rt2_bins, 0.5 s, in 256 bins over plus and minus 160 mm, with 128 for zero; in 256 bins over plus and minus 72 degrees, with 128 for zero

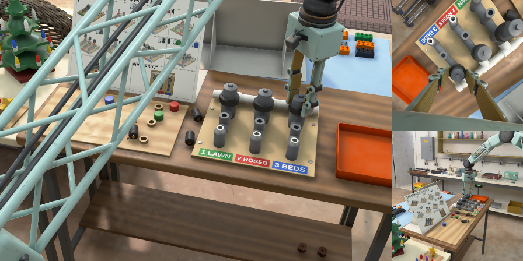R 707 -708 898, 0 0 -100, 96 27 0, 53. Base. Camera -273 -190 1662, 75 -18 -63, -21 -98 3

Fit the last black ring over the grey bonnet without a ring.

0 128 128 128 128 128 49 186 128 128 128
